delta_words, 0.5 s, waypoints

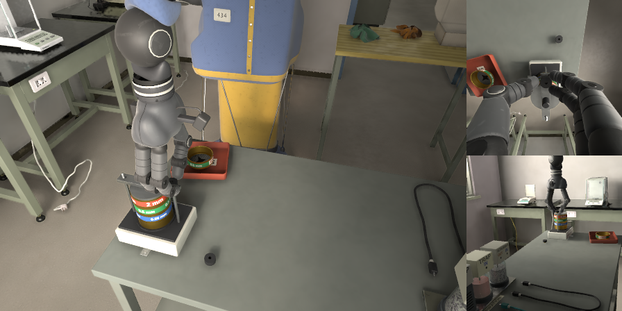R -122 410 436, 0 100 0, -36 0 -93, 18, tips 0 -21 176, 15 19 177, -15 20 177. Base. Camera 580, -1 63 77, 100 1 0

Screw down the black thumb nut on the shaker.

R left 2 up 4 ccw 38 open 12t500495500i500508501m500506501 B500500500
